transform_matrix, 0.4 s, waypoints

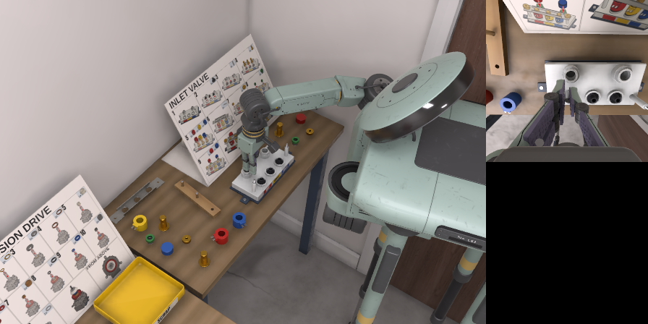R 541 -142 850, 1 0 -100, -26 -97 -1, 6. Base. Camera 175 967 2178, 22 -63 -75, -94 -35 2
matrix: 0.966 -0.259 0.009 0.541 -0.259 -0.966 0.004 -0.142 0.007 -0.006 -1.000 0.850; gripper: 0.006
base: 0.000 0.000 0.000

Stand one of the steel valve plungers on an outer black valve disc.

matrix: 0.966 -0.259 0.003 0.496 -0.259 -0.966 -0.002 -0.224 0.003 0.001 -1.000 0.853; gripper: 0.000
